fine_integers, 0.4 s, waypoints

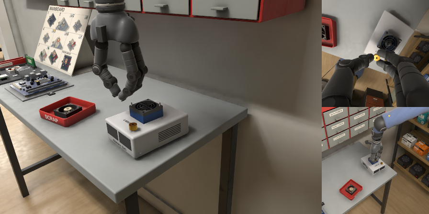R 615 -516 902, 1 0 -100, -6 -100 0, 6, tips 0 -15 176, 15 14 177, -15 14 178. Base. Camera 96 -845 1140, 83 36 -43, 38 -92 -5
61484,-51569,90241,-31369,988,-132,594,0,-1480,17625,1517,1374,17737,-1517,1355,17773,0,0,0

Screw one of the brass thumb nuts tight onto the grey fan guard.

62102,-53381,90229,-30843,-5709,-208,0,0,-1013,17459,1517,1093,17674,-1517,988,17678,-2,-4,-1
